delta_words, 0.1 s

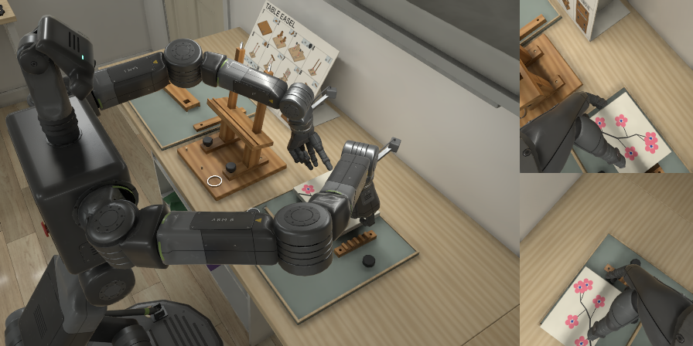R 238 901 823, -20 75 64, 51 63 -58, 96, tips 15 -10 124, 23 104 125, 6 104 126, -10 40 66, -21 39 59. L 163 901 948, 47 75 -47, 28 -63 -73, 96, tips 15 11 124, 24 -104 125, 6 -104 125, -10 -40 66, -22 -39 60. Base. Camera 1887, 0 70 71, 100 0 0

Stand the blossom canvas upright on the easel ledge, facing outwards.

R down 9t500500500i500499501m500500500r500500500l500500499 L left 1 down 9 tipaway 0t500501500i500500500m500500500r500500501l501500500 B500500500
